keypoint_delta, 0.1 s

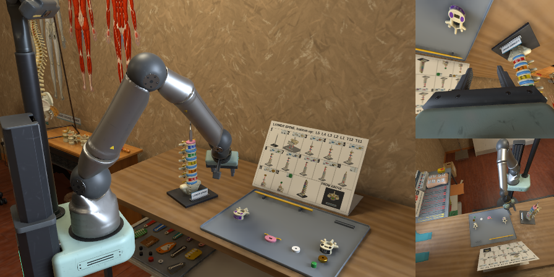R 55 586 1290, 8 79 61, -99 0 13, 56. Base. Camera 754, 0 33 94, 100 1 0

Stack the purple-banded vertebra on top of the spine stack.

R505520488521500483526500506 B500500500
